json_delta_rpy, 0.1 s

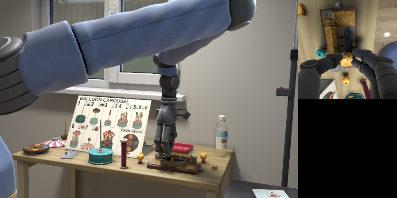R 763 -319 75, 0 1 -100, -100 0 0, 21, tips 0 -22 177, 15 21 178, -15 21 178. Camera -418 -803 446, 89 43 -14, 43 -90 2

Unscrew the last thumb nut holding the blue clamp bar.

{"arm": {"position": {"x": 0.1, "y": -0.6, "z": 0.2}, "rotation": {"roll": 0.0, "pitch": 0.0, "yaw": -10.2}}}
